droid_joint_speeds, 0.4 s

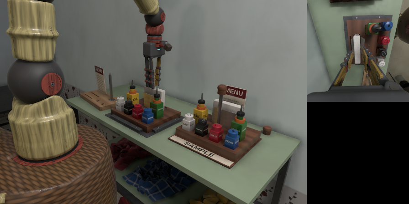R joints 1 6 30 94 1 49 -80, 567 -4 153, 0 1 -100, -98 21 0, 31. Torso joints 213. Base. Camera -282 -547 460, 78 50 -37, 54 -84 1

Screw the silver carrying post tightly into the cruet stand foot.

[-0.33, -0.08, -0.10, -0.03, -0.01, 0.20, -0.15, 0.74, 0.000, 0.000, 0.000, 0.000]
